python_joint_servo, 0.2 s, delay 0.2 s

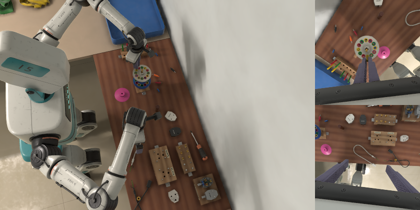R joints 119 45 -92 104 -65 102 -119, 410 -200 311, 0 0 -100, 0 -100 0, 128. L joints 120 37 -115 96 -67 83 16, 474 191 218, 0 0 -100, -60 -80 0, 7. Torso joints 292. Base. Camera 366 -513 1514, 12 34 -93, 98 -19 6
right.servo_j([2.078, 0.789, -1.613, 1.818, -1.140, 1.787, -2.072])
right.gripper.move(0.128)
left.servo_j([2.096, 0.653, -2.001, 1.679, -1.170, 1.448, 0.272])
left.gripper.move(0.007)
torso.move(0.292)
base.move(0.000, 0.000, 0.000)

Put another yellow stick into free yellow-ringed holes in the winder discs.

left.servo_j([2.031, 0.657, -2.025, 1.708, -1.229, 1.376, 0.297])
left.gripper.move(0.017)
